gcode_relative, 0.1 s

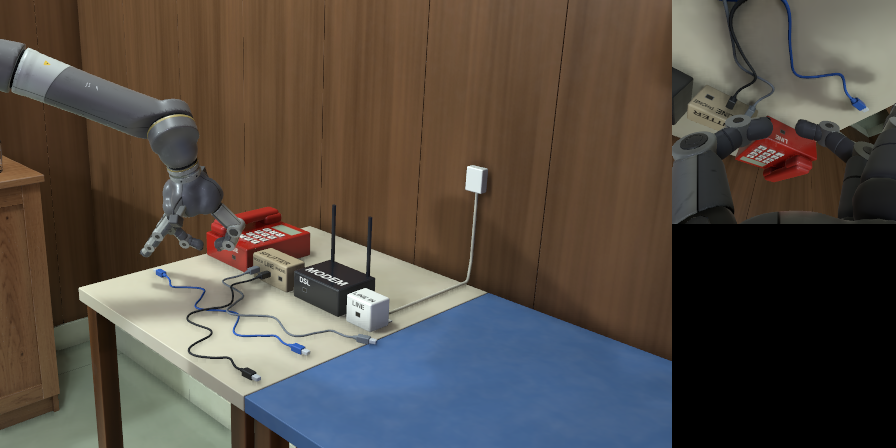R 694 116 866, 36 7 -93, -42 90 -10, 25, tips 0 -25 158, 30 125 157, 0 23 160, -30 125 157. Base. Camera -274 -1014 1409, 73 61 -31, 65 -76 3

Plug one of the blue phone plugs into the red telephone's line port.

G91 G1 X-4.2 Y8.3 Z1.2 A-1.1 B-0.5 C3.9 S25.1
